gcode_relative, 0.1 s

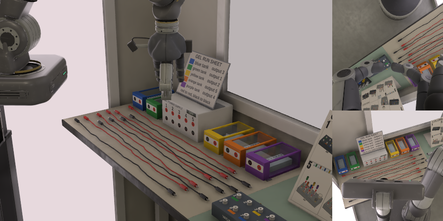R 511 -137 1140, 0 0 -100, 0 100 0, 14, tips 0 -20 158, 30 122 159, 0 18 160, -30 122 159. Base. Camera 600 -1398 1590, -7 93 -36, 100 7 -1

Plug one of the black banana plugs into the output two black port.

G91 G1 X0.0 Y0.0 Z0.0 A0.0 B0.0 C0.0 S14.0
M100 (base) 0.0 0.0 2.4
